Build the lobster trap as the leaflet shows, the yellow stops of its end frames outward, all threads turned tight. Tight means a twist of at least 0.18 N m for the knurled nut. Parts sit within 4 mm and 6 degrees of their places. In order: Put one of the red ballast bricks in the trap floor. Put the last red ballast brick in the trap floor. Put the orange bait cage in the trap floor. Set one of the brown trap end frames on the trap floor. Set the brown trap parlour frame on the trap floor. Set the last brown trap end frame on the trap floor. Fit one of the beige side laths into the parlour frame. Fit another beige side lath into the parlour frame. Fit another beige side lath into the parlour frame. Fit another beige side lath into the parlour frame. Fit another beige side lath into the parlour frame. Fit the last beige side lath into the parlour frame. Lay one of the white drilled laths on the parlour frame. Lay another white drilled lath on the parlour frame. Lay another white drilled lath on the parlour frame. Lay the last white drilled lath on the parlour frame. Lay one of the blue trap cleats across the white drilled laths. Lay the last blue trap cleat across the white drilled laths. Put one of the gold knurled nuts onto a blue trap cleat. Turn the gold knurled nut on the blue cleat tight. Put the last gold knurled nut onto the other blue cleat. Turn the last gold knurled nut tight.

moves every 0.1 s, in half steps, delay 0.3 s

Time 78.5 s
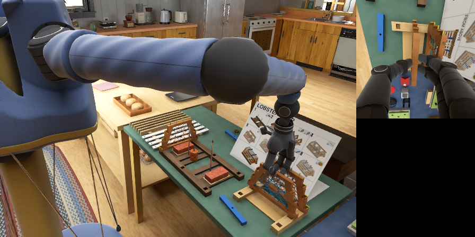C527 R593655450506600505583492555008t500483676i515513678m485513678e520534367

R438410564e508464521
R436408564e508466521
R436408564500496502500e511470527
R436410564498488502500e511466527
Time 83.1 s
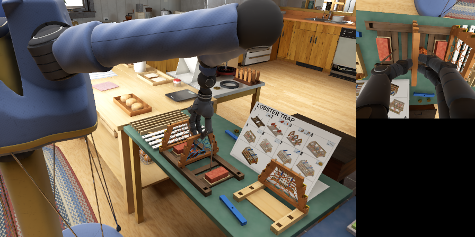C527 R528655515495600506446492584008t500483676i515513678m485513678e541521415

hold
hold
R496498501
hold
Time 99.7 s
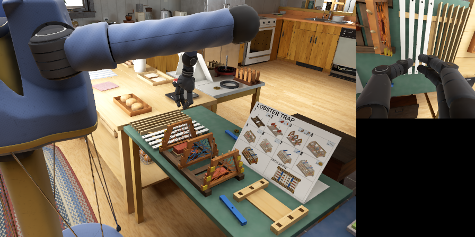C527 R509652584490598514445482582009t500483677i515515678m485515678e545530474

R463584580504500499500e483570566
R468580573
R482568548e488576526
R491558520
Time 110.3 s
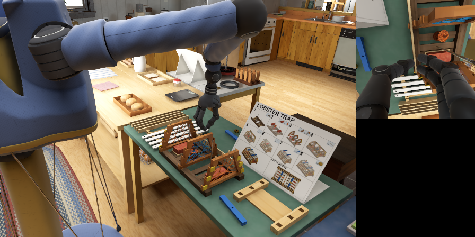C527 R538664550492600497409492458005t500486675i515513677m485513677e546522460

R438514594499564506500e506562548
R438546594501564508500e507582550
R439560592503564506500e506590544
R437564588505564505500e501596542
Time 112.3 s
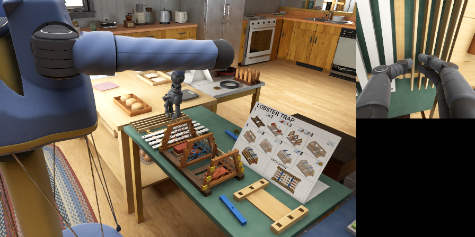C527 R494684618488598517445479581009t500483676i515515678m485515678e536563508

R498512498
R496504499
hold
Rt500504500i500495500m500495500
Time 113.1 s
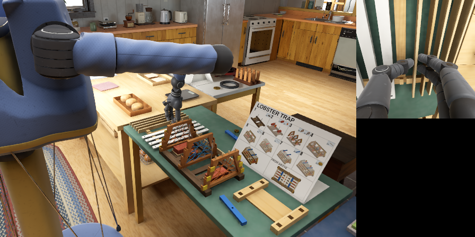C527 R494690617488598517445479581006t500485676i515513678m485513678e536567508

Rt500521489i500484492m500484492
Rt500523487i500482491m500482491
Rt500523488
Rm500482492
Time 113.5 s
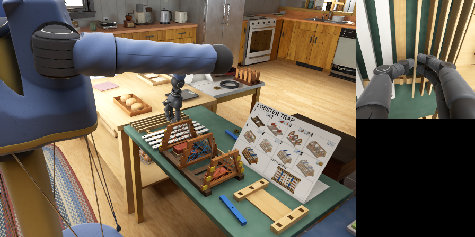C527 R494690617488598517445479581002t500487676i515511678m485511678e536567508

hold
Ri500482492
R498492500
R500476498
R500458486500498498500e514472475
R500446464498492498500e521462458
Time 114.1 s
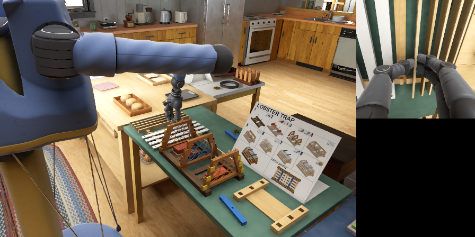C527 R494690617488598517445479581001t500488675i515511677m485511678e536567508

R502432441498482498500e527448444
R501418425498466498500e531434434
R503410414498456498500
R502408410496454499500e523418425
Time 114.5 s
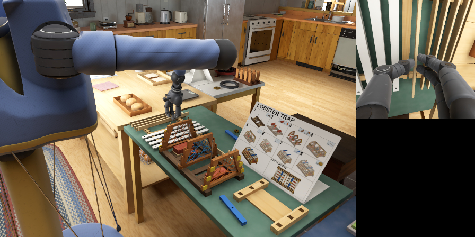C527 R495681612488598517442480579001t500488675i515511677m485511678e538561504

R501406413493454497500e518414430
R499408413493454497500e513416427
R498414411493452497500e510422421
R502412408496450499500e506422418
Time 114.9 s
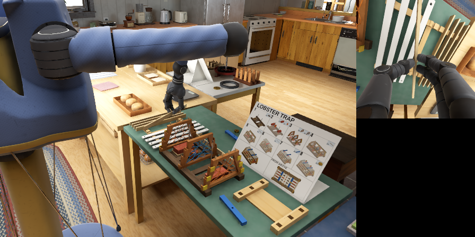C527 R496661593486598512420482558001t500488675i515511677m485511678e543545491

R502432398495446497500e505434414
R500464386495442497500e506454408
R501488378497436494500e505470404
R502498374497434494500e503478402
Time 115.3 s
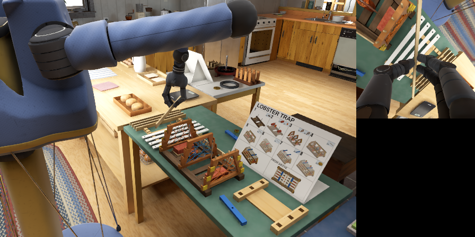C527 R496644573486599505405485527001t500488675i515511677m485511678e544526478

R502500372497434494500e501480394
R500500374497436494500e499486392
R499518380497442494500e501504394
R499550394499456496500e504534400
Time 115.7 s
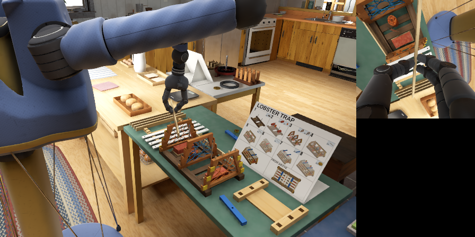C527 R497641547490599498402490482001t500488675i515511677m485511678e544516460

R500580411498472498500e509564415
R499600427e512584431
R499604447e512586443
R498596464500500498500e508582454
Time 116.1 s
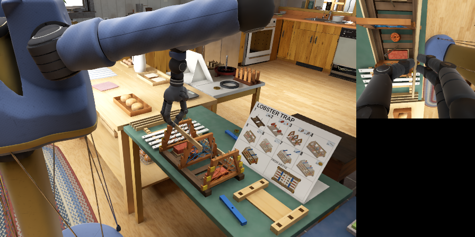C527 R498648522494600496415493447001t500488675i515511677m485511678e544515442

R498580478e504570467
R496566491e504556475
R496544501
R496520503
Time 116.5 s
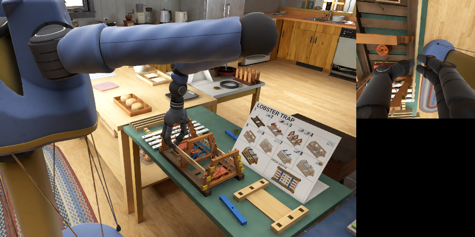C527 R499669511495600495417493445001t500488675i515511677m485511678e547531435

hold
hold
hold
hold
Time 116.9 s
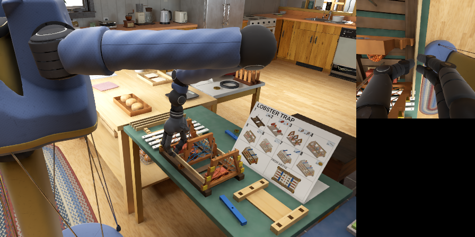C527 R499677511495600495417493445001t500488675i515511677m485511678e548539435

R499506504498498498500
R501512506496498499500
R501512506
R500510502
R498508500
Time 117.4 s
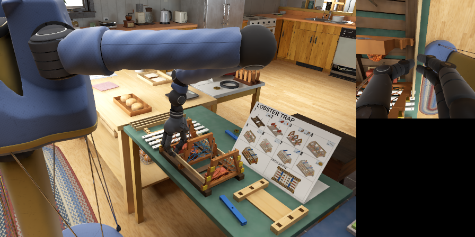C527 R499677511495600495417493445001t500488675i515511677m485511678e548539436

R496508501
R495504505
R493502507
R495502505
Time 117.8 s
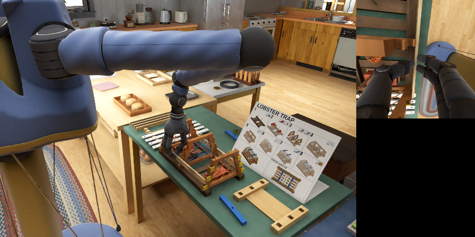C527 R499680511495600493417492444001t500488675i515511677m485511678e548541438

R496506501502500502500
R498510498
R498514498
R496510501
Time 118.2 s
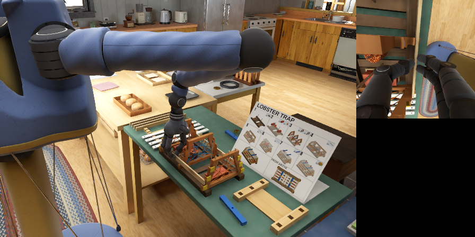C527 R499681512495600493417493444001t500488675i515511677m485511678e548542439

hold
hold
hold
hold
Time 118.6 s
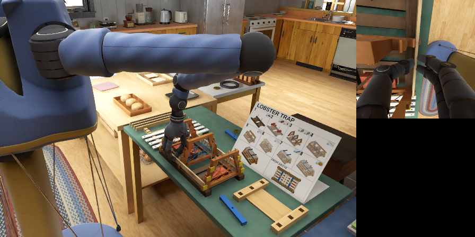C527 R499683511495600494417492444001t500488675i515511677m485511678e548544437

Rt500511495i500491496m500491496
R496500501500500500500t500500501i500499500m500499500
Rt500499500i500501500m500501500
Rt500498500i500503500m500503500
Rt500497499i500504500m500504500
hold
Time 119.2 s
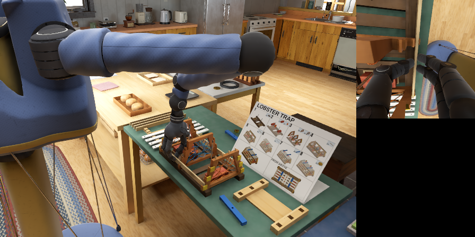C527 R499683511495600495417492444002t500487676i515512678m485511678e548544437

hold
Rt500499500i500502500m500502500
Rt500499501m500502500
Rt500499501
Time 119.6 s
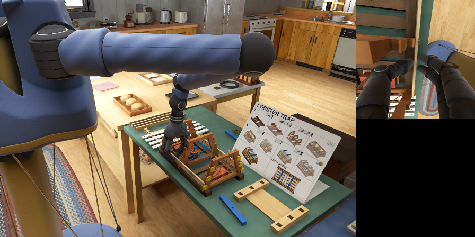C527 R499683511494600495417492444011t500483676i515516678m485516678e548544437

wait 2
R497476507t500502500i500499500m500498500
R496450513t500505498i500496499m500496499
R495424529500506500500t500502499i500498499m500498499e496448487
R494410546500512500500t500505499i500496499m500496499e494438501
R492402560498520502500t500498502i500500501m500501501e494436509
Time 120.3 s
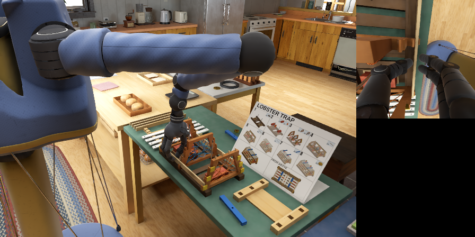C527 R499681512494600495417492444013t500482677i515517678m485517678e548543437

R492402570497530505500t500498501i500501501m500501501e493442516
R492408583497538505500e494450521
R492418593499542504500e493464532
R490442605499550504500e498486543
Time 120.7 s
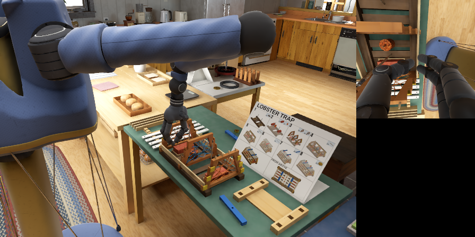C527 R498663520494600496413492451005t500486676i515514677m485514677e547529441

R488470616499554504500e503510552
R488506618501556506500e504540558
R488532616501554506500e506556558
R489552612503554504500
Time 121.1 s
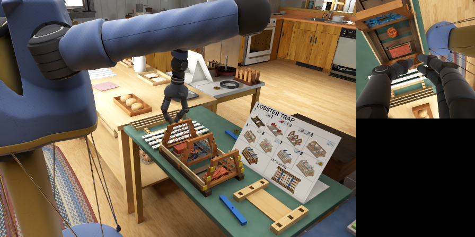C527 R497646539490599497402489481009t500483676i515515678m485515678e545519453

R489558610505552503500
R489560608505552503500
R489562608504552501500e497578553
R489564610504552501500e495576552
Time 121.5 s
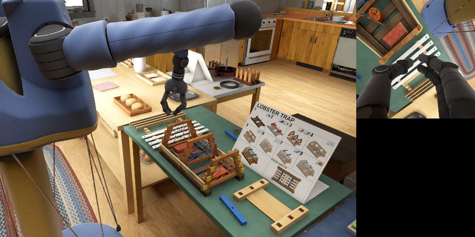C527 R495651564485599501403485521009t500483676i515515678m485515678e546528472

R487562610506552501500e492582548
R489562608506552501500e488584549
R491562607504550501500e481578554
R490560605504538501500e476572559
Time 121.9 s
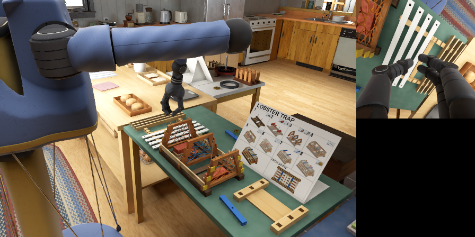C527 R494662584485599508416483551009t500483676i515515678m485515678e544542488

R490556601504524499500e472560560
R490550583e474552549
R492536560e480534536
R495520529e494520509
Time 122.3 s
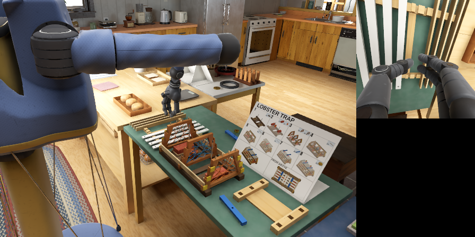C527 R492676610486598515442480579009t500483676i515515678m485515678e539557503

R497508509e504512489
Re507506484
hold
hold
